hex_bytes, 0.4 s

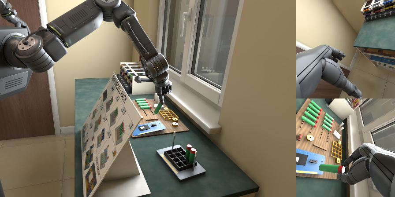R 81 332 801, 22 98 -1, 17 -3 98, 7, tips 13 23 105, 13 49 106, 5 37 56, -8 35 49, -18 34 45. L -676 152 1160, 0 100 0, -28 0 -96, 81, tips 13 10 103, 18 -89 104, 3 -90 105, -11 -90 102, -24 -88 86. Base. Camera 500, 2 38 93, 100 -6 0

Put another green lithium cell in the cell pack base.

55F46689887F5A4A00FFF8008008008008008008008008008008008008008008008048017FF800800800000800800800800800800800800800800800800800800800800800800
